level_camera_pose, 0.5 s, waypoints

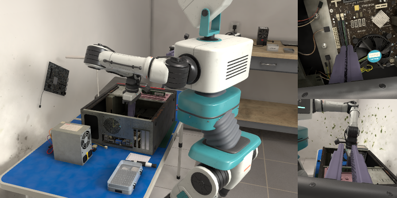R 124 385 1602, -50 0 -87, -87 0 50, 16. L -82 663 1333, -4 100 1, -34 -1 -94, 2. Base. Camera 739, 0 38 93, 100 -1 0
R531596650450500413413500550016 L479666583496600501466499406002 B500500500

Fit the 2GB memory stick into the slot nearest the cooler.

R531596651 L479667583495600501466500406000
